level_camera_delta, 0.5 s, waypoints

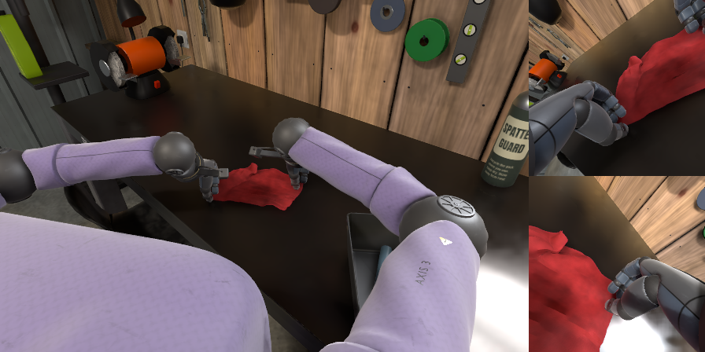R 59 466 606, 1 100 1, 37 -2 93, 10, tips 17 27 106, 26 53 107, 7 53 107. L -147 467 573, 1 100 3, -4 3 -100, 10, tips 17 -28 105, 26 -53 106, 7 -53 106. Camera 1382, -3 59 80, 100 4 0

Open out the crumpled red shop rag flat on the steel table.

R498469493500486500501t499500499i500501500m500501500 L504471506499513501501t500500500i500501500m500500500
